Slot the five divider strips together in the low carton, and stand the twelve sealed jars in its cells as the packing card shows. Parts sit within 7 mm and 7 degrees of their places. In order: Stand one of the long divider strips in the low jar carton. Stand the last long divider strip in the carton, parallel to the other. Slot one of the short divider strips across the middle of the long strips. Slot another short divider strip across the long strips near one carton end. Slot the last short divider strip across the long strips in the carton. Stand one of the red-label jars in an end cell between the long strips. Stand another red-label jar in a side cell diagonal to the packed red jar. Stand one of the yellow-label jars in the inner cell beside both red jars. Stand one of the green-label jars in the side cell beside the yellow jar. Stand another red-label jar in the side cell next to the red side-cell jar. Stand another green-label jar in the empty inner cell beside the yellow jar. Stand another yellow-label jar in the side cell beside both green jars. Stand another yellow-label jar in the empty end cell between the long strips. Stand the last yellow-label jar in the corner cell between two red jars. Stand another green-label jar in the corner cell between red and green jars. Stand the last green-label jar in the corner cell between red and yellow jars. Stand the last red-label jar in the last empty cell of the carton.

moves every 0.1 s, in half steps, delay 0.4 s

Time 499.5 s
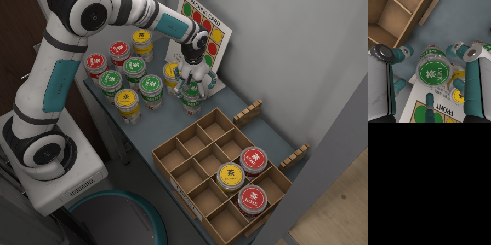C559 R505744436500600500464500593099t500442647i555482647m534546647r466547646l445482646e448612386

hold
hold
hold
R501498496
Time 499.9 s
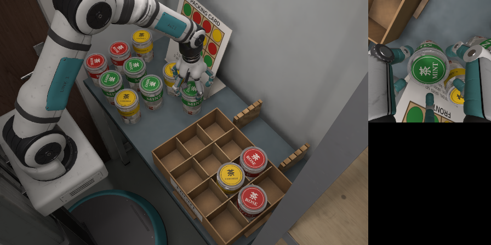C559 R504747439500600500463500593099t500442647i555482647m534546647r466547646l445482646e449614389

hold
R501498496
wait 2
R500508498500498502500t500502500i498501500m499498500r501498500l502501500
R502520498498498502500t500505500i495502500m497496500r503496500l505502500
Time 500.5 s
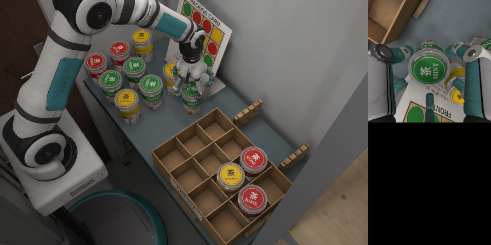C559 R504747439500600500463500593099t500442647i555482647m534546647r466547646l445482646e449614389

R502522498
R500518498t500505500i495501500m497496500r503496500l505501500
Rt500505500i495501500m497496500r503496500l505501500
R499500496t500505500i495501500m497496500r503496500l505501500
R500482498t500505500i495502500m497496500r503496500l505502500
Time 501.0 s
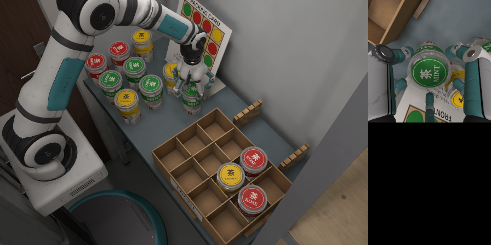C559 R504750439499600499463500593094t500445647i552483647m532544647r468545646l448483646e451615390

R501464496t500502500i497501500m498497500r501498500l503501500
R500438488t500506498i491503498m494492498r505492498l509503498
R501418475t500511497i485505496m491487496r509487496l515504496
R503410453t500512497i483505496m490485496r510486496l516505496
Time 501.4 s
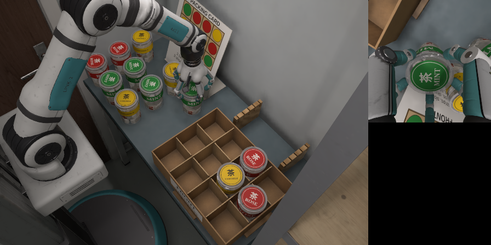C559 R504751439499600499463500593086t500450647i548484647m530541647r470541647l452484647e451616391

R505414432
R506416424
R505418422i485505497
R506426415m490487497
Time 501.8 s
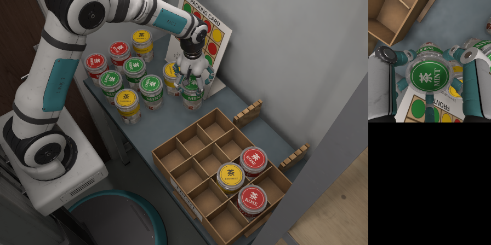C559 R505738436500600500462500593083t500451646i547485646m529540646r471540646l453485646e447610386

R507440407
R509462397
R509482390
R509494386500502500500
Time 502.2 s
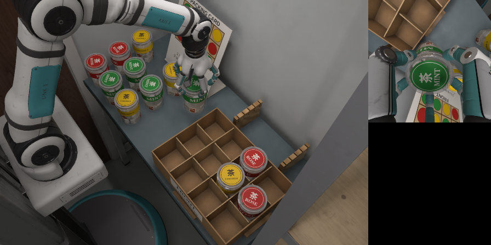C559 R506720420500600500463500593083t500451646i547485646m529540646r471540646l453485646e438601373

R509498386
R507500387
R507500387
R507500387
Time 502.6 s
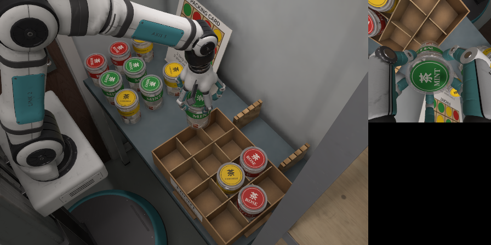C559 R509713398499600500463499593083t500451646i547485646m529540647r471540646l453485646e431596362

R509500386
R509500386
R509500388
R507500399498502498500
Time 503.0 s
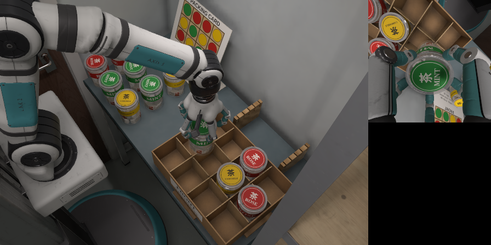C559 R511714374499600501463499593083t500451646i547485646m529540647r471540646l453485646e428595355

R506500413
R504500436
R502500459498500500500
R501498482
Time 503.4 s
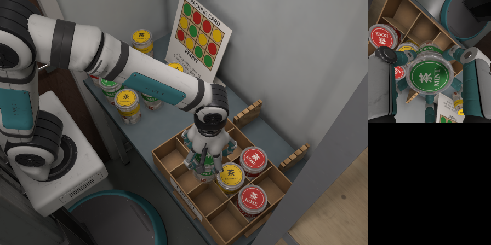C559 R513714350499600501463499593083t500451646i547485646m529540647r471540646l453485646e428595350

hold
R500498500
hold
hold
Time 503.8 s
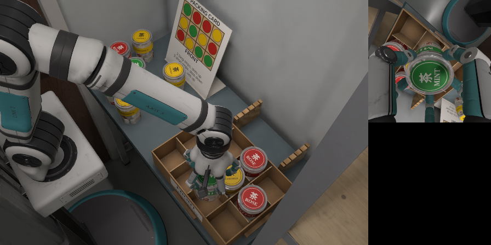C559 R514714338500600500464500593083t500451646i547485646m529540647r471540646l453485646e430595347

hold
R498498500
R496498503
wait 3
R500518498
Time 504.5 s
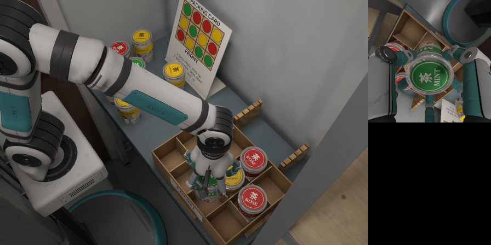C559 R514714338500600500464500593083t500451646i547485646m529540647r471540646l453485646e430595347

R500538498
R500552498
R500558500
R498560500
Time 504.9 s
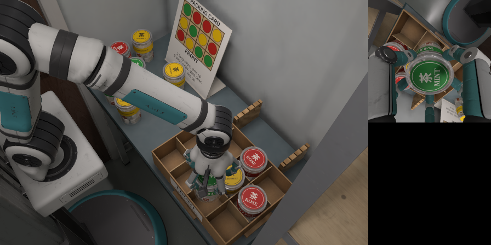C559 R514714339500600500464500593083t500451646i547485646m529540647r471540646l453485646e430595347

R498560500
R498570498
R498582498
R498578498
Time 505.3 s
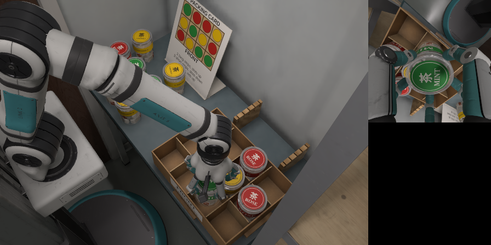C559 R514724339499600500464500593083t500451646i547485646m529540647r471540646l453485646e436597347

R498562500
R498540500
R498524500
R498510498
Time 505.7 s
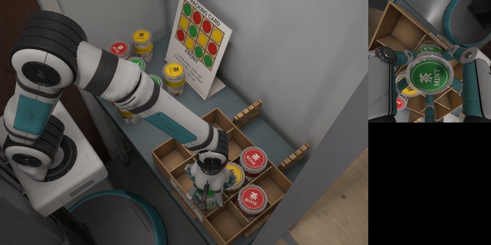C559 R514740339499600500464500593083t500451646i547485646m529540647r471540646l453485646e447602346

hold
hold
hold
R498500500t500506499i492503499m495493499r505494499l508502499
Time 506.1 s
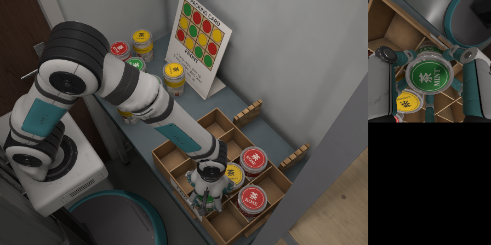C559 R514750339499600500464500593083t500451646i547485646m529540647r471540646l453485646e454606345

Rt500501500i499500500m500500501r500500501l501500500
Rt500499500i501500500m500501500r500501500l499500500
Rt500499500
R498500498500498500500t500499500i501500500m500500499r500500499l499500500
R498496498t500499500m501501500r499501500
R498482498t500495500i505498500m503504500r497504500l495498500
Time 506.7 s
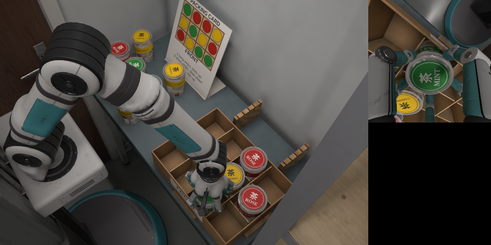C559 R514751339500600500464500593085t500450647i548484647m530541647r470541647l452484646e454606345

R498466500t500494500i506498500m505505500r496505500l494498500
R494458509m503504500l495498500
R486460523500502500500m502502500r498502500
R473466548500504500500
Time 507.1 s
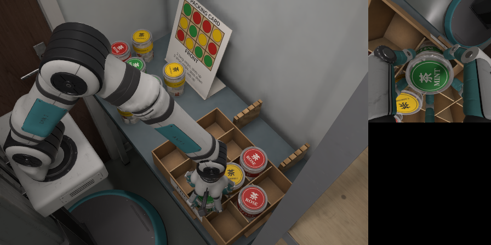C559 R514751339499600500463500593087t500449647i549484647m530542647r470542646l451484646e454606345

R463472570500506500500
R453482586500506500500
R449492593502506500500
R449498595502506500500
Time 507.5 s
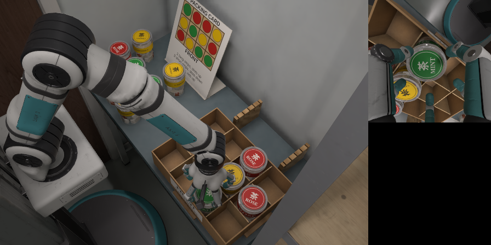C559 R512742342500600500464500593098t500443647i554482647m534546647r466546646l446482646e448602346

R449500593502506500500
R449500593502506500500
R449500595502508502500
R449500595502508502500
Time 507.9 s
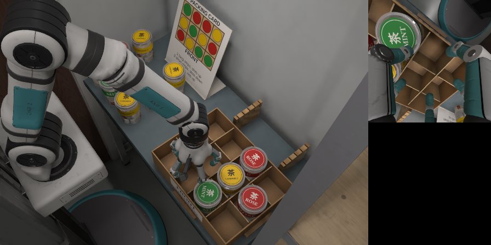C559 R502739361500600500469501595099t500443647i555482647m534546647r466546646l446482646e439598353

R449500595500506502500
R449500593500506500500
R449500595502506500500
R449500595502506502500
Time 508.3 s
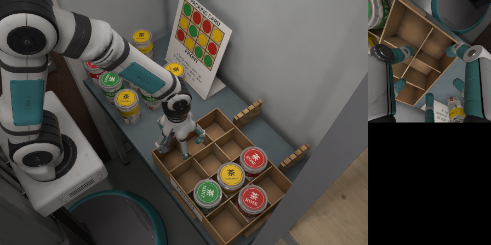C559 R491739381500600500474501596099t500443647i555482647m534546647r466546646l446482646e433596359

R451500595502506502500
R451500595502506502500
R451500595502506502500
R451500595502506502500
